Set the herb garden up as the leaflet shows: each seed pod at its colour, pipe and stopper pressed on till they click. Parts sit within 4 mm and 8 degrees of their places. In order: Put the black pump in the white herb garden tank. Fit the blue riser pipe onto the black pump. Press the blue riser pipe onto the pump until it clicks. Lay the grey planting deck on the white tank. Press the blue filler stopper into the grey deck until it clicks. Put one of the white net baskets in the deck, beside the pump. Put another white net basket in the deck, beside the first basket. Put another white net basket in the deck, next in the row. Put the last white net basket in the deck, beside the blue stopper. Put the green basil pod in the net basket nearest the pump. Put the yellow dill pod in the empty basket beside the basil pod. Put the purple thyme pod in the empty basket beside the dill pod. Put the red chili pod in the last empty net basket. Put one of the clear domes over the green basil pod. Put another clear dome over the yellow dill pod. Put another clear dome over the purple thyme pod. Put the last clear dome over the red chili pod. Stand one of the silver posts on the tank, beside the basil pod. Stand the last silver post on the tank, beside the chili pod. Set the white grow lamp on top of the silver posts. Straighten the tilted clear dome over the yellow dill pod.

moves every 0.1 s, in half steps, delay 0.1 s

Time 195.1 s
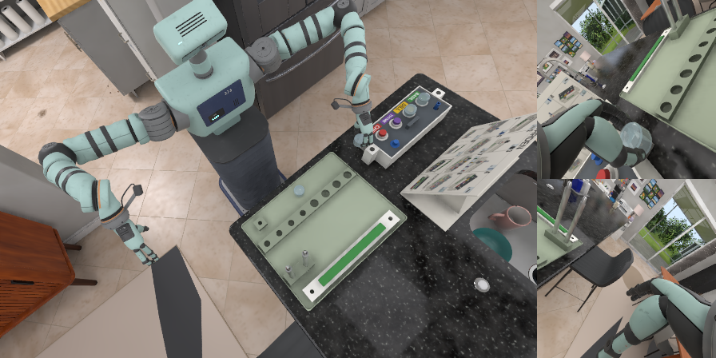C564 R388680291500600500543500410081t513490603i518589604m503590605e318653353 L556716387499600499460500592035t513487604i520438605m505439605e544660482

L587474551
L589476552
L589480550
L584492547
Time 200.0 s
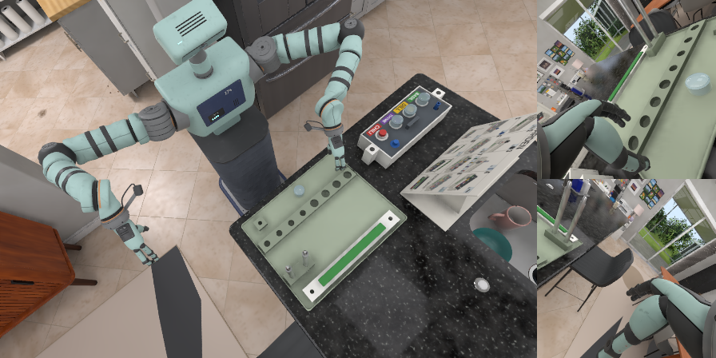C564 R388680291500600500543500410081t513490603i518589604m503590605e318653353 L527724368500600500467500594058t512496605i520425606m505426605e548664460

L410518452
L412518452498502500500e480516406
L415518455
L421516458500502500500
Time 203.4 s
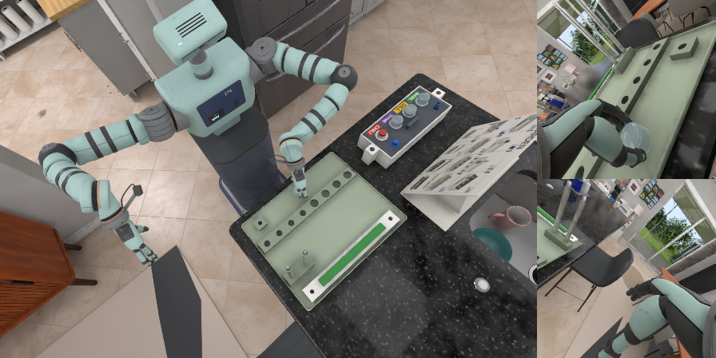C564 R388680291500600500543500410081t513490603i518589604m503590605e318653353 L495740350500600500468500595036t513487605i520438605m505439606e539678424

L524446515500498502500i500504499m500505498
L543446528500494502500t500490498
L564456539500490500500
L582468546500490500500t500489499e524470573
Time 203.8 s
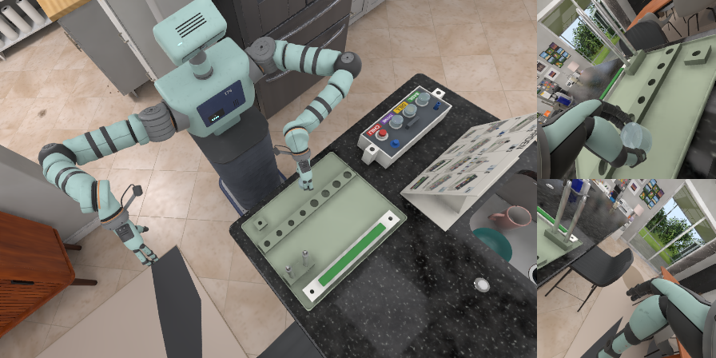C564 R388680291500600500543500410081t513490603i518589604m503590605e318653353 L502729354500600500465500594036t513487604i520439605m505439605e542671430

L588472548500490500500i499505499m500506498
L587472551500490500500
L586474549502490500500t501488498
L586474549502490500500
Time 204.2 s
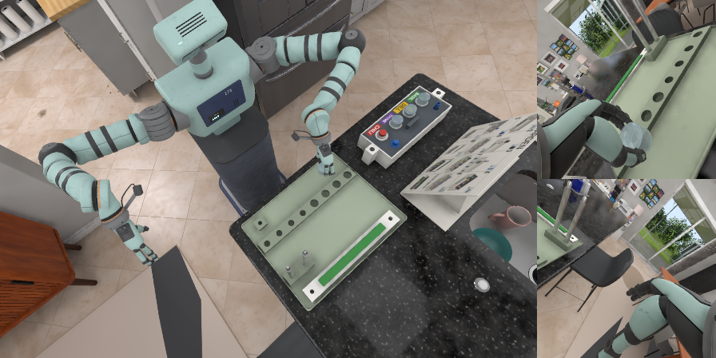C564 R388680291500600500543500410081t513490603i518589604m503590605e318653353 L522724365499600499458500591036t512487605i520439605m505440605e547665449

L584472549500490498500
L584472549500488498500
L586474549500488500500
L586474549500490500500
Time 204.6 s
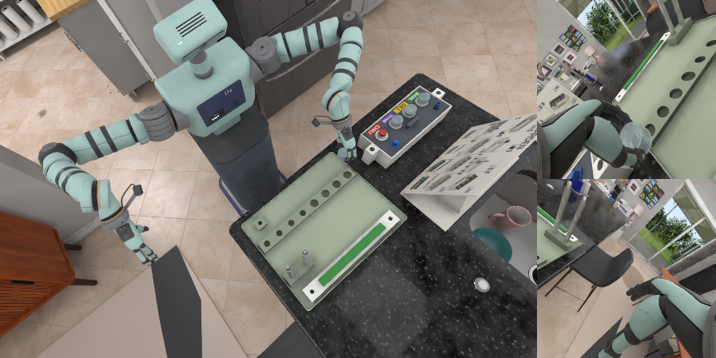C564 R388680291500600500543500410081t513490603i518589604m503590605e318653353 L541718375500600499451500587035t512487604i520439605m505439605e547661466

L586472549502490500500
L586472547502490500500
L584472547500490500500
L584476549500490498500
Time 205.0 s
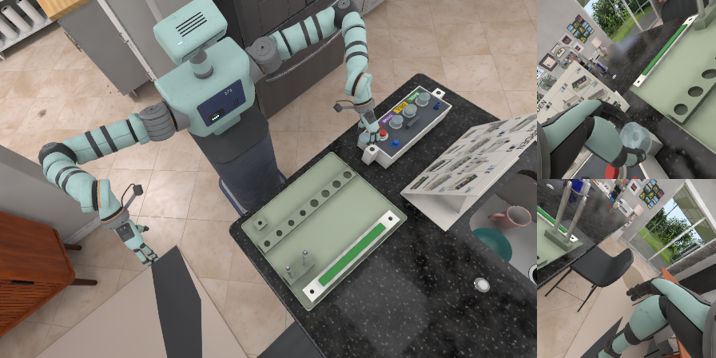C564 R388680291500600500543500410081t513490603i518589604m503590605e318653353 L560712386499600500444500583035t512487604i520439605m505439605e545659478

L578486547500490498500
L568498541500490500500
L542516524
L516526509
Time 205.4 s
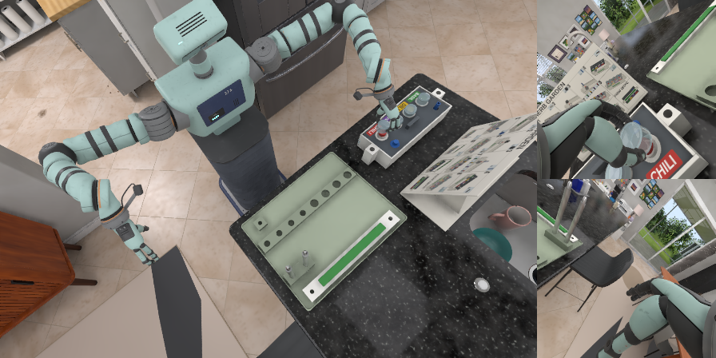C564 R388680291500600500543500410081t513490603i518589604m503590605e318653353 L576711396499600500439500579035t512487604i520439605m505439605e543658485

L503518503
hold
hold
hold
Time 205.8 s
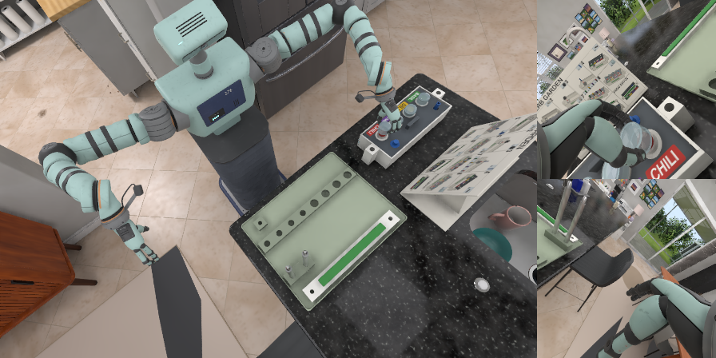C564 R388680291500600500543500410081t513490603i518589604m503590605e318653353 L577715396499600500439500579035t512487604i520439605m505439605e543659485

hold
hold
hold
L498498500
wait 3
L500508498502500498500
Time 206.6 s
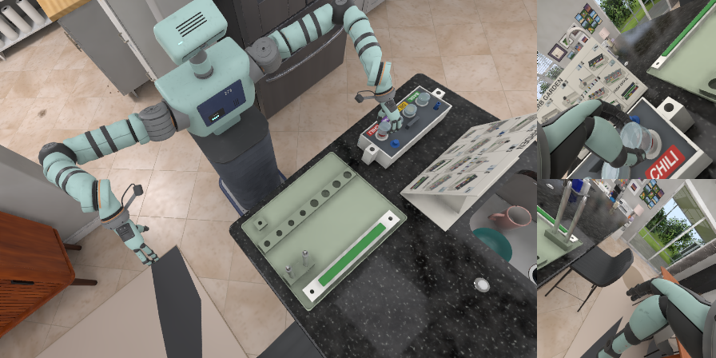C564 R388680291500600500543500410081t513490603i518589604m503590605e318653353 L577715396500600500439500579035t512487604i520439605m505439605e543659485

L501522496
L500528498502500500500e505504487
L500528500e504502489
L498516502
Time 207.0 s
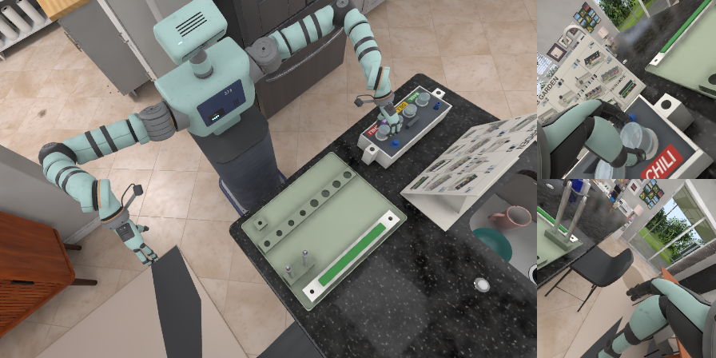C564 R388680291500600500543500410081t513490603i518589604m503590605e318653353 L577719395500600501439499579035t512487604i520439605m505439605e544660483

hold
L498496502
hold
Lt500492499i499503500m500504499
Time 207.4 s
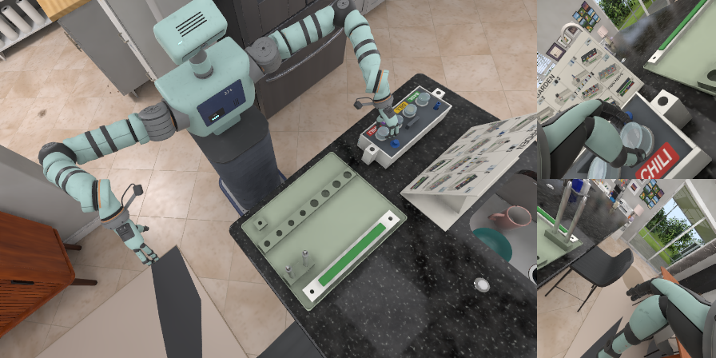C564 R388680291500600500543500410081t513490603i518589604m503590605e318653353 L577722395500600501438499579035t512487604i520439605m505439605e544660483

Lt500497500i500501500m500502500
L500496500500502500500t500501500i500499500m500499500
Lt500501500m500499500
L498492502500502500500t500502500i500498500m500498500
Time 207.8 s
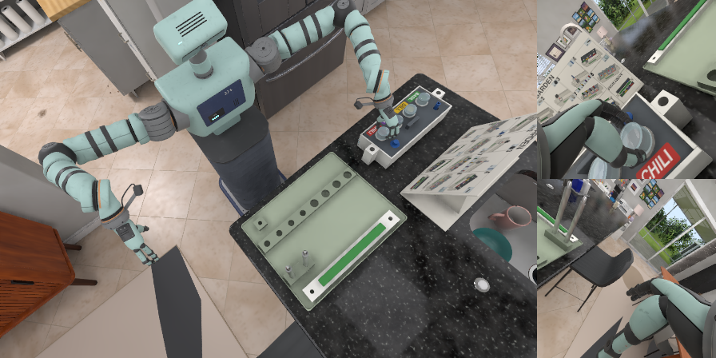C564 R388680291500600500543500410081t513490603i518589604m503590605e318653353 L578722395500600501439499579038t512489605i520437605m505438605e544660483

L497472503t500502500i500497500m500498500
L496450501t500504500i500496500m500496500
L490440490500502500500t500502500i500496500m500495500
L482440471500504500500t501500500
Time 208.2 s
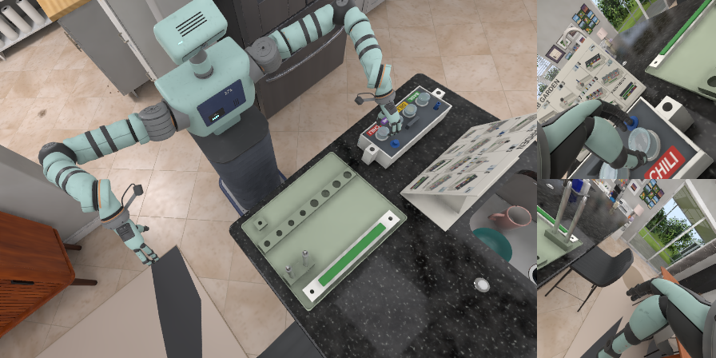C564 R388680291500600500543500410081t513490603i518589604m503590605e318653353 L577715395500600501440499580045t512491605i520434605m505435605e543659483

L466460446500506500500
L453480426500508500500
L447488417498508500500t500499500
L447490415498508500500m501499500
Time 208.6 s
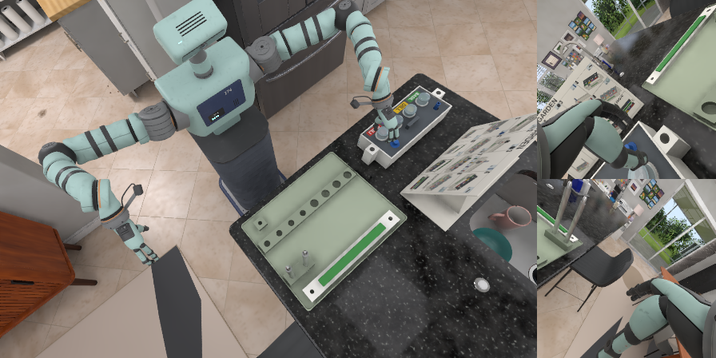C564 R388680291500600500543500410081t513490603i518589604m503590605e318653353 L569707381500600501444499583047t513491605i520432605m505432605e545658475

L447490415498508500500
L445490416498508498500e500500416
L445492418498508498500e494496417
L447492417498508500500
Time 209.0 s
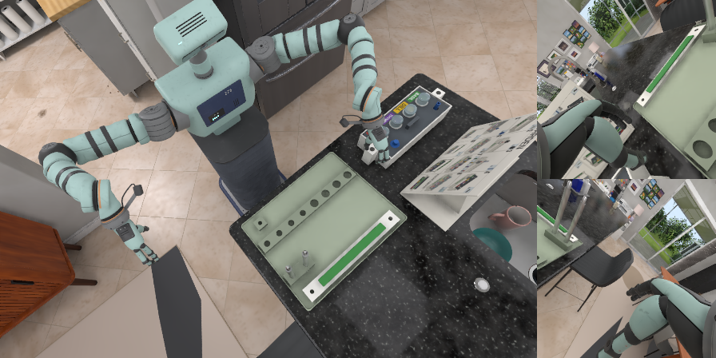C564 R388680291500600500543500410081t513490603i518589604m503590605e318653353 L558706361501600501449500586046t513491605i520432605m506431605e547659458

L447492415498508500500
L447492417498508500500
L454492428500508500500
L461492441498506498500
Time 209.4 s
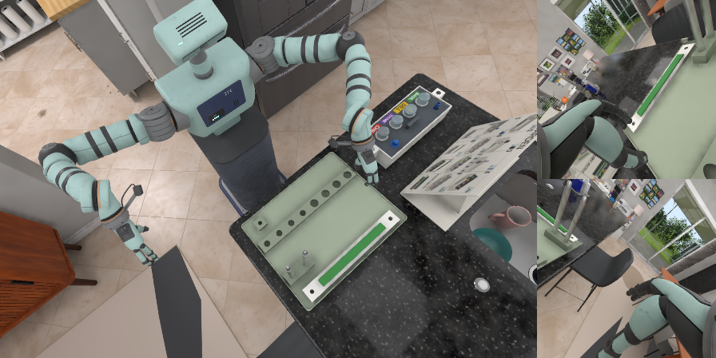C564 R388680291500600500543500410081t513490603i518589604m503590605e318653353 L546705342500600501455499589046t513490605i520432605m506431605e544659439

L477494468
L492496493
hold
hold
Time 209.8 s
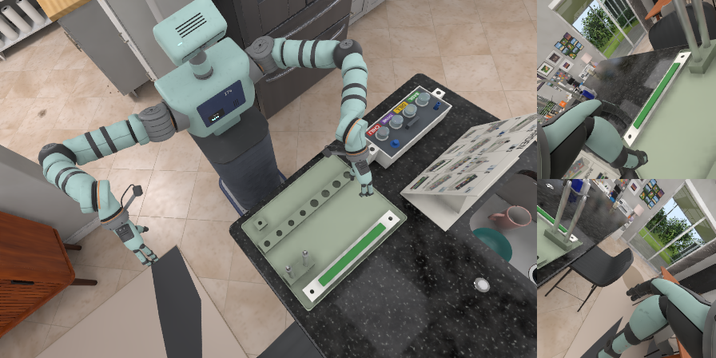C564 R388680291500600500543500410081t513490603i518589604m503590605e318653353 L542704335501600500456500590046t513490605i520432605m506431605e541660431

hold
hold
L503498503
hold
hold
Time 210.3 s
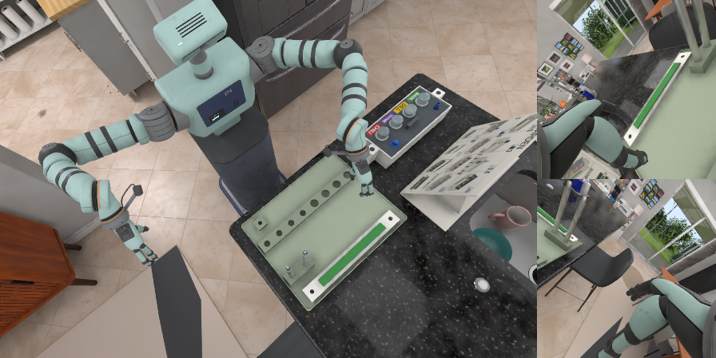C564 R388680291500600500543500410081t513490603i518589604m503590605e318653353 L542704336501600500456501590046t513490605i520432605m506431605e541660431

hold
R501492504 L501492504
R499480504e501476504 L499480504e498496498
R499466504e499456506 L499466504e496488499
R499456506e501448504 L499454504e491478498
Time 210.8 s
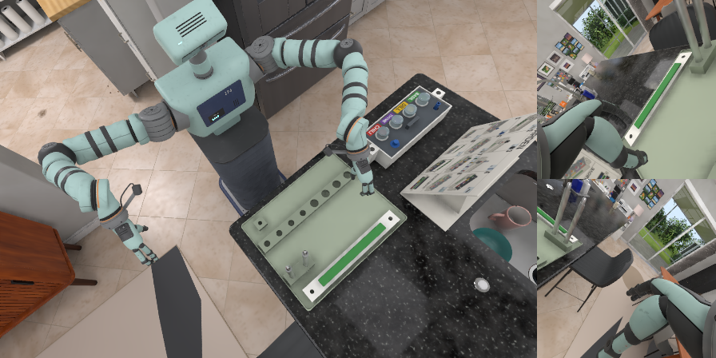C564 R388678291500600500543500410081t513490603i518589604m503590605e318651353 L543703336501600500456501590046t513490605i520432605m506431605e541660432

R499446506498500498500e502450502 L499448506e491474496
R499448504e502456498 L499450504e491474496
R500456502500500500500e503456495 L500456502e491472496
R502458500e503454495 L500460500e491470496
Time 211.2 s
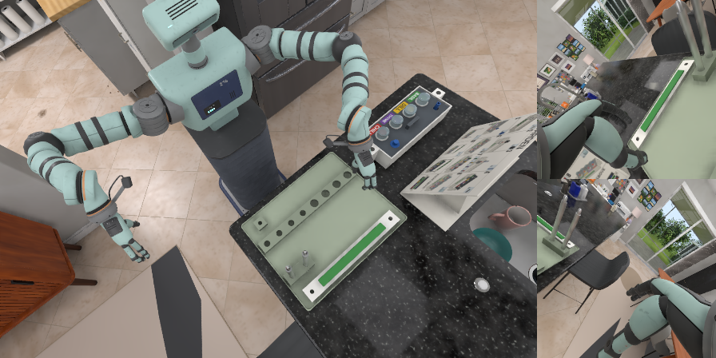C564 R387667291501600499543499410081t513490603i518589604m503590605e318641354 L542691336501600500456501590046t513490605i520432605m506431605e539653432

R502456502e503454497 L500458502e491468498
R501456504e502456498 L501456504e491470498
R501458504e502458498 L501458504e493470495
R500458502e503460495 L500460502e493472495
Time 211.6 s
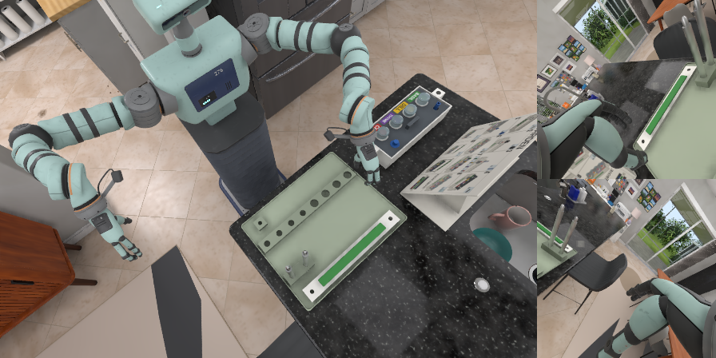C564 R388658291501600499543499410081t513490603i518589604m503590605e318630354 L542682336501600500456501590046t513490605i520432605m506431605e538646431

R500460502e503462495 L500460502e493474495
R502464502e503464495 L500468502e495478495
R502474502e501466496 L502478502e495484497
R500488502500500500500 Le497498495
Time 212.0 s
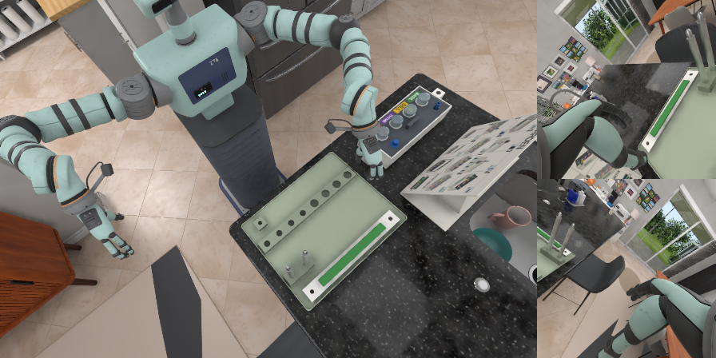C564 R388650291501600499543499410081t513490603i518589604m503590605e318622354 L542674336501600500456501590046t513490605i520432605m506431605e536640431

hold
hold
L501494504500500500500
hold
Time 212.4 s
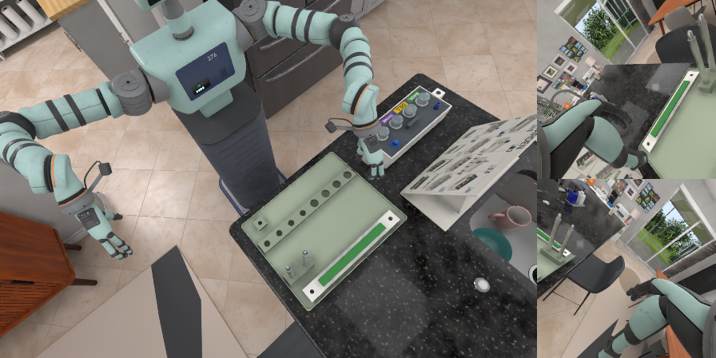C564 R388649291501600499543499410081t513490603i518589604m503590605e318619354 L543674336501600500456500590046t513490605i520432605m506431605e536640431

L499494504
B503499492
B509497478
B515496462
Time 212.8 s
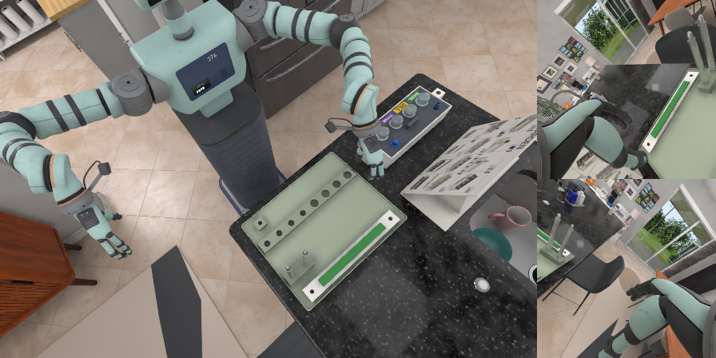C564 R387649291501600499542499409081t513490603i518589604m503590605e317619354 L542673335501600500457501590046t513490605i520432605m506431605e536640429

B520494449
B524492439
B525491435
B525492436
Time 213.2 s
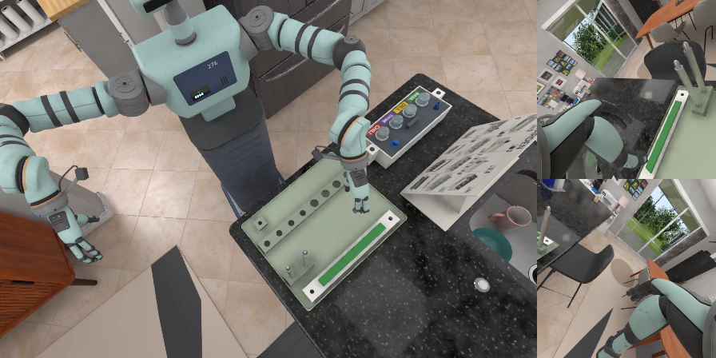C564 R368648289500600499528499404081t513490603i518589604m503590605e308619362 L528673309500600500471500596046t513490605i520432605m506431605e536640403

R496494509500500500500 B523493440
B520494448
B515495462
B509497478
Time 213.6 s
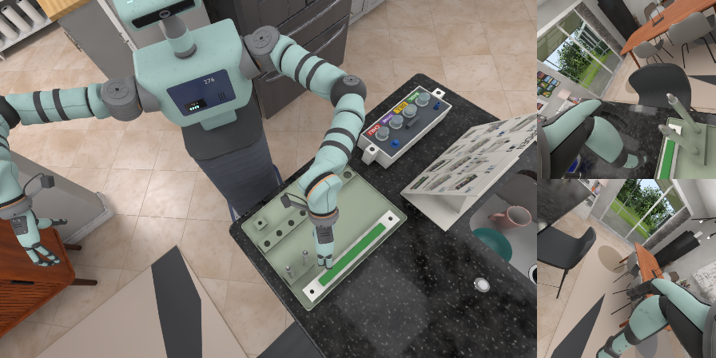C564 R343649289500600500510500401081t513490603i518589604m503590605e298619373 L504673279501600500489500599046t513490605i520432605m506431605e530639372

hold
hold
hold
hold
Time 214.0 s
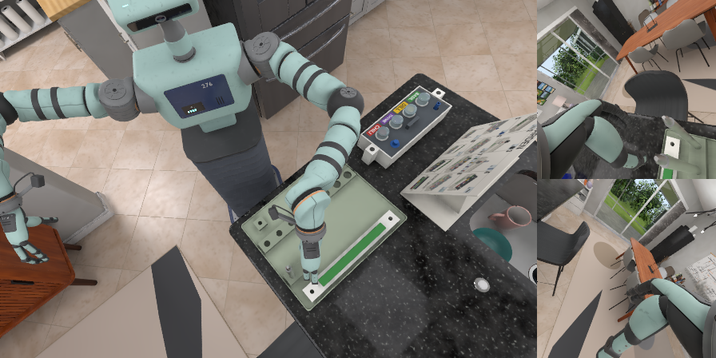C564 R338649290500600500506499400081t513490603i518589604m503590605e297619376 L498673274501600500493500600046t513490605i520432605m506431605e528639365

R500498498
hold
hold
hold
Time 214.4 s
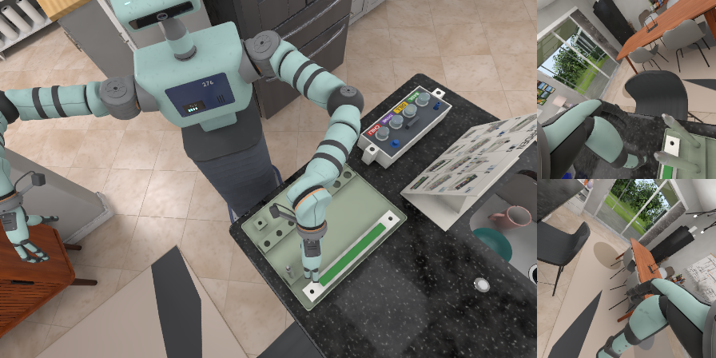C564 R339649290500600500506500400081t513490603i518589604m503590605e297619375 L499673274500600500493500600046t513490605i520432605m506431605e528640365

hold
hold
L496522521t500495500i500505500m500505500
L489548533500502500500
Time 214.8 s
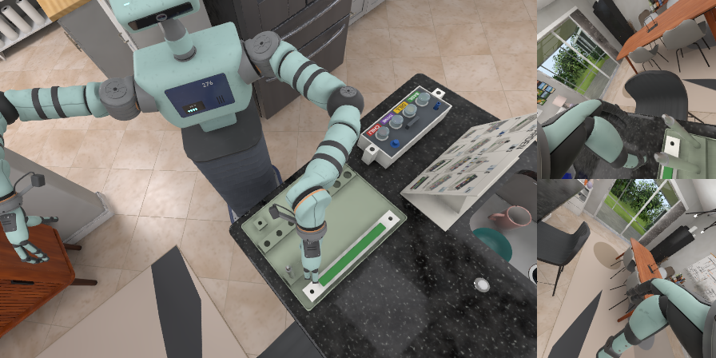C564 R339649290500600499506499400081t513490603i518589604m503590605e297619375 L499673274501600500493500600046t513490605i520432605m506431605e528640365

L490560529t500495500i500505500m500505500
L496566519t500496500i500505500m500505500
L500568510500500502500t500496500i500505500m500505500
L501568504t500496500i500505500m500505500
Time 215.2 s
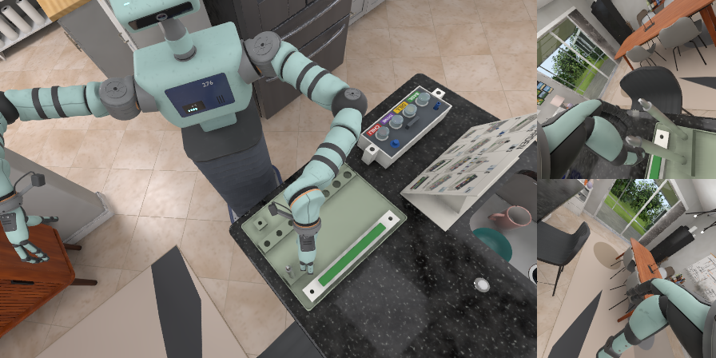C564 R339649290500600499506499400081t513490603i518589604m503590605e297619375 L497686280501600500494500600035t513485605i520438605m506437605e532646368

L500556502t500496500i500505500m500505500
L500540502t500496500i500505500m500505500
L501520504t500495500i500505500m500505500
Lt500495500i500505500m500505500
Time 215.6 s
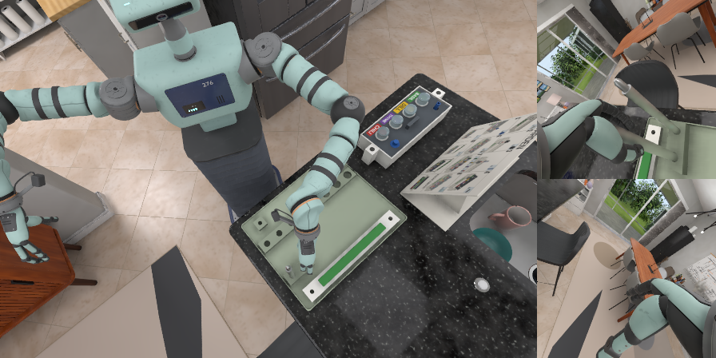C564 R339649290500600500506499400081t513490603i518589604m503590605e297619375 L496699280500600500494500600024t513481605i520444605m506444605e531653368

Lt499500500i500505500m500505500
R502498502 Li500505500m500505500
Li500506500m500506500
Li499506500m500506500
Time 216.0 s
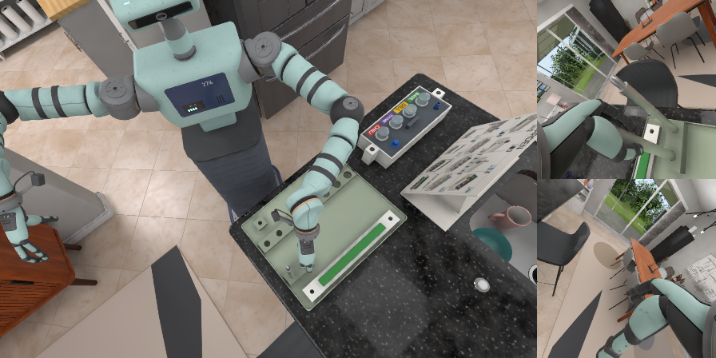C564 R338649290500600499506499400081t513490603i518589604m503590605e297619375 L496700280500600500494500600017t513480605i521451605m506450606e531653369

Li499506500m500506500
Lt500494499i499502499m499502499
Lt501486497i499504498m499504497
Lt502480495i498506496m499506496
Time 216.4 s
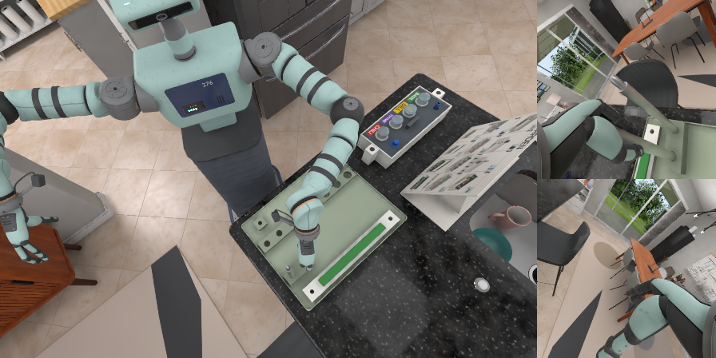C564 R338649290500600499506499400081t513490603i518589604m503590605e297619375 L496700280500600500494500600013t513481605i520456606m506454606e531653369

L502498502t502479494i499505496m499507496
Lt502478494i498508496m499509496
hold
L502496502t501479494
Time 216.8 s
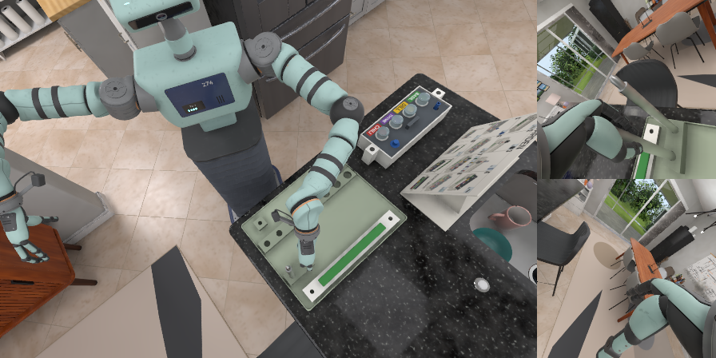C564 R338649290500600499506499400081t513490603i518589604m503590605e297619375 L496700280500600500494500600010t513478605i520457605m504455605e531653368

L502488502
L502478502
L502462502t500484496i499505498m501507497
L503448503
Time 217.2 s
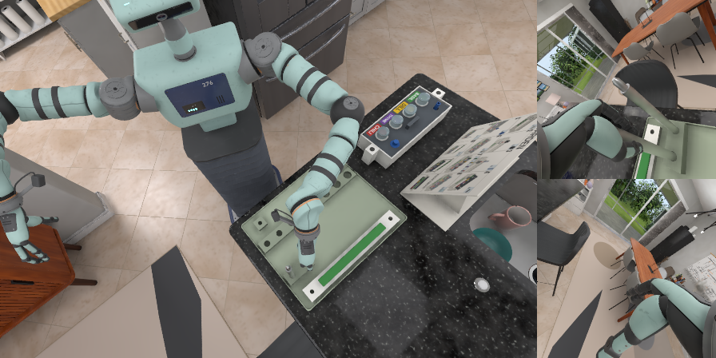C564 R339649290500600500506500400081t513490603i518589604m503590605e297619375 L496698280500600500494500600010t513478605i519457605m504455605e532652368

L503438505t500482495i499506498m500508496
L508434510t499484495i499505498m500507496
L522440526498492500500t499483495i499506498m500508496
L540454544500484500500t500481494i498507497m500509495
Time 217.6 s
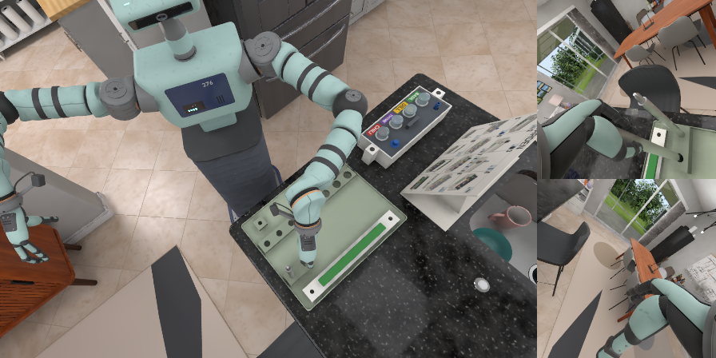C564 R338649290500600499506499400081t513490603i518589604m503590605e297619375 L497686281500600500494500600010t513478605i520457605m505454606e533646369

L557470563500480500500t501479493m499510494
L569484575500478502500i498507497
L575490580500476502500
L575492580502476500500m498511495
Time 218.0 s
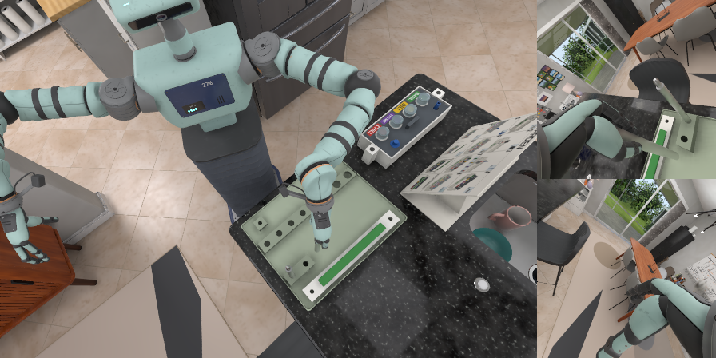C564 R338649290500600500506500400081t513490603i518589604m503590605e297619375 L508679293500600499479501598010t513478605i520457605m507454606e542641381

L572490579502476500500
L570492579502476502500
L572492579502478502500
L572490579502478502500
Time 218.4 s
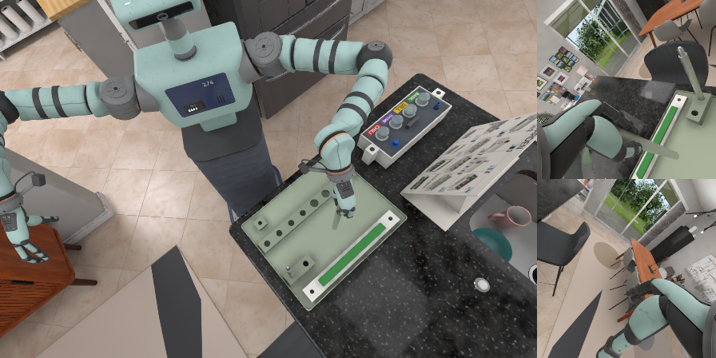C564 R339649290500600499506499400081t513490603i518589604m503590605e297619375 L524678310499600499462501592010t513478605i520457605m506454606e551636399

L573490580502476502500
L573490580502476500500
L573492580500476500500
L572492579500476500500
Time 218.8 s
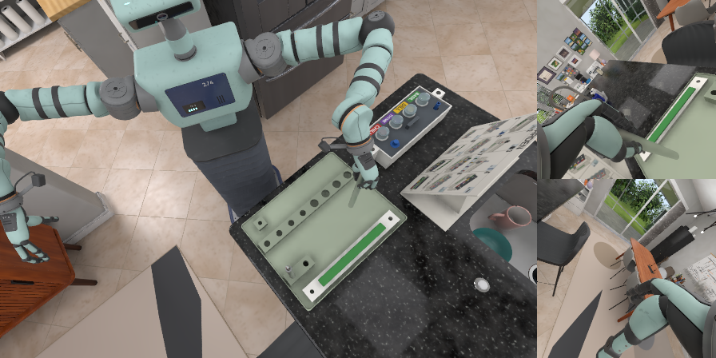C564 R339649290500600499506499400081t513490603i518589604m503590605e297619375 L540676328499600499446500584010t513478605i520457605m506454606e554629419

L572490579502478502500
L572490579502478502500
L570490579502476500500
L570488577502476500500
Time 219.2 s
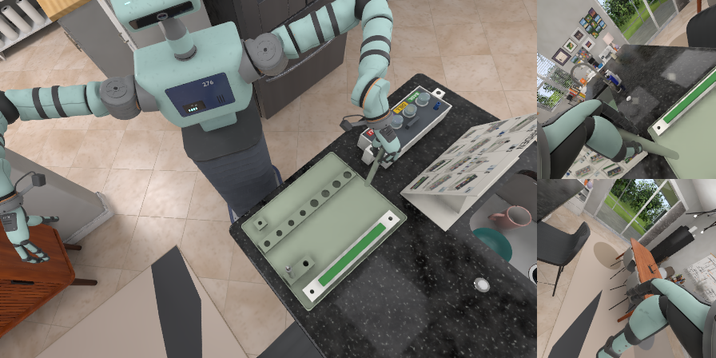C564 R339649290500600499506499400081t513490603i518589604m503590605e297619375 L556675345498600499432499574010t513478605i520457605m506454606e550621437

L570488577500478500500
L570490579500478500500e471478555
L570490579502478500500m498512494
L570490577502478500500
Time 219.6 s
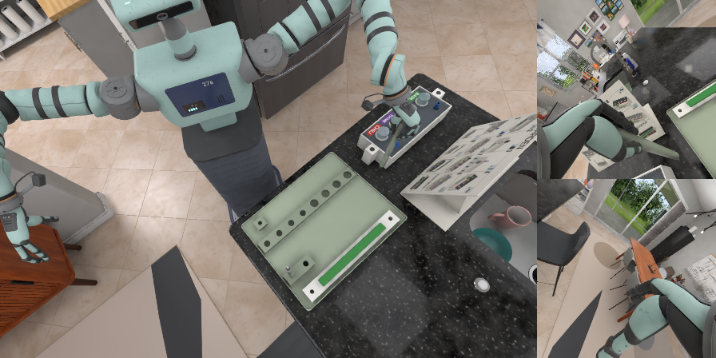C564 R339649290500600499506499400081t513490603i518589604m503590605e297619375 L572673363498600499420499561010t513478605i520457605m506454606e544615450

L572490577500480500500
L570488577500480500500
L570490577502480500500
L569490575502480500500e488498519
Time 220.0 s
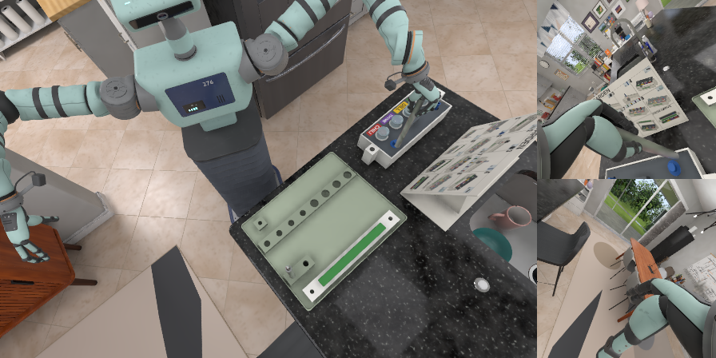C564 R339649290500600499506499400081t513490603i518589604m503590605e297619375 L587671380497600499412498547009t513478605i520457605m506454606e538611458

L570490577500478500500e491502516
L570492577500478500500e494502511
L570492577502478500500
L570490577502476500500
